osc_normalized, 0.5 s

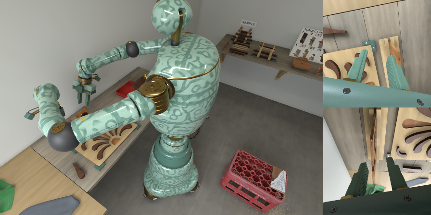R 510 158 995, 12 37 -92, -99 0 -13, 34. L 518 348 987, 9 13 -99, 81 -59 0, 35. Base. Camera -111 680 1667, 21 -68 -71, -94 -33 3

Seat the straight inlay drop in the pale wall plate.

[0.059, -0.066, -0.090, -0.141, 0.200, -0.307, 0.39, 0.156, -0.121, -0.012, -0.365, 0.195, 0.406, 0.36, 0.000, 0.000, 0.000]
